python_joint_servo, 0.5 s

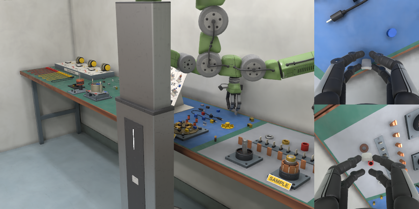R joints 47 -4 76 33 130 134 -73, 399 -539 172, 0 0 -100, -92 40 0, 23, tips 19 -18 146, 18 21 147, -18 11 144, -18 -12 144. L joints -19 7 47 36 35 -110 -67, 542 37 42, 1 0 -100, 53 85 1, 9, tips 19 12 145, 18 -13 145, -18 -20 147, -18 20 147. Torso joints 753. Base. Camera -918 -1089 641, 60 74 -30, 78 -63 -2
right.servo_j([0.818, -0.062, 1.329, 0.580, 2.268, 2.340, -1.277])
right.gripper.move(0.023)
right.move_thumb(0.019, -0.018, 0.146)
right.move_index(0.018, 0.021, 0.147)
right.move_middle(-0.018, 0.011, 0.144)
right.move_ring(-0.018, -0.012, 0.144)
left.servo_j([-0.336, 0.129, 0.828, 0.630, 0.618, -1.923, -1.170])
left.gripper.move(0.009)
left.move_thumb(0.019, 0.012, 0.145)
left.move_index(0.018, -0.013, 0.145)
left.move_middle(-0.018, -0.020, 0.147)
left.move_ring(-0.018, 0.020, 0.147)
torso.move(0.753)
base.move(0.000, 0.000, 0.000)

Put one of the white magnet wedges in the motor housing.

right.servo_j([0.819, -0.064, 1.332, 0.581, 2.268, 2.341, -1.277])
right.gripper.move(0.008)
right.move_thumb(0.019, -0.012, 0.144)
right.move_index(0.018, 0.010, 0.144)
left.servo_j([-0.330, 0.075, 0.872, 0.660, 0.632, -1.950, -1.161])
left.gripper.move(0.005)
left.move_index(0.018, -0.010, 0.144)
left.move_middle(-0.018, -0.011, 0.144)
left.move_ring(-0.018, 0.010, 0.144)
